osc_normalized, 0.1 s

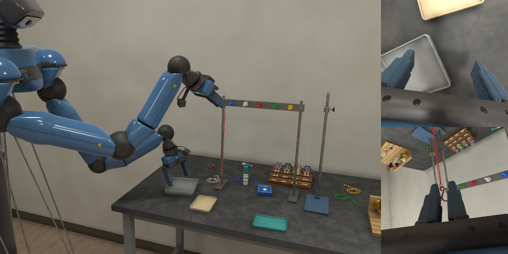R 747 24 496, 66 42 -62, -53 85 0, 15. L 596 261 98, 25 -1 -97, -71 -68 -17, 94. Base. Camera 593 -1231 742, 4 97 -26, 100 -4 0

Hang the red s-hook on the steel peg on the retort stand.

[0.000, 0.000, 0.000, 0.000, 0.000, 0.000, 0.73, 0.000, 0.000, 0.000, 0.000, 0.000, 0.000, -1.00, 0.100, -0.116, 0.030]
